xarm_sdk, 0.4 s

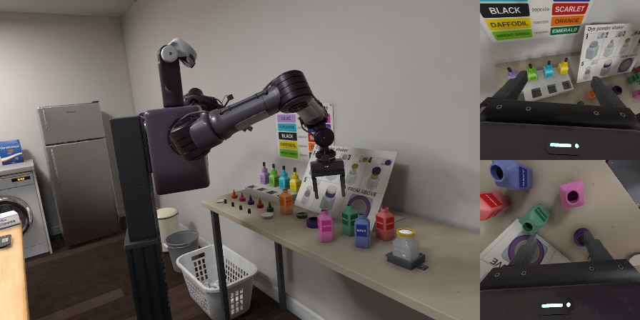R 543 -143 147, 5 -1 -100, -90 44 -5, 80. L 409 357 364, 79 -10 -61, -6 -99 9, 110. Base. Camera -37 -1143 509, 25 95 -18, 96 -27 -9
right.set_servo_cartesian([543.4, -143.1, 146.7, -176.9, 0.7, -116.0])
right.set_gripper_position(621)
left.set_servo_cartesian([408.9, 357.5, 364.2, 171.2, -52.2, 3.8])
left.set_gripper_position(850)
base.move(0.0, 0.0, 0.0)

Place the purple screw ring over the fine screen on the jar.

right.set_servo_cartesian([523.2, -72.6, 83.3, -179.3, 0.0, -86.8])
left.set_servo_cartesian([409.0, 357.4, 364.1, 171.2, -52.2, 3.7])
base.move(-0.1, 0.0, 0.0)
